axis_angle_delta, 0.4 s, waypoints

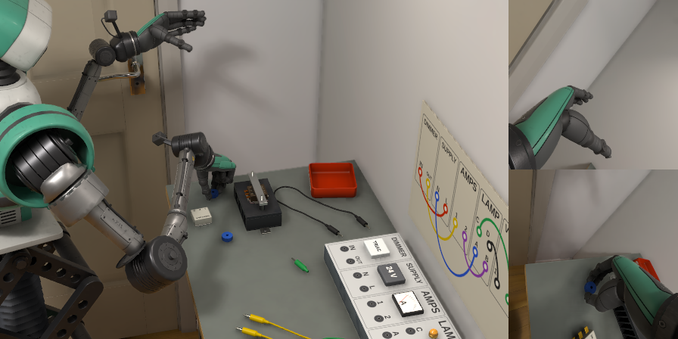R 469 -57 18, -1 -1 -100, 89 46 -1, 18, tips 15 30 124, 24 63 126, 7 63 125, -10 43 56, -22 42 51. L 522 112 362, 74 -67 -8, -66 -70 -27, 96, tips 15 12 123, 21 -106 124, 4 -106 125, -13 -107 122, -28 -104 102. Camera -300 -1540 1242, 42 70 -57, 86 -51 0

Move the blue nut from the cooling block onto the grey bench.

right gripper: 2.3; thumb: 0.0 -0.3 0.0; index: 0.0 0.3 0.0; middle: 0.0 0.2 0.0; ring: 0.0 -0.1 0.0; little: 0.0 0.0 0.0
left position: 0.0 0.0 0.0
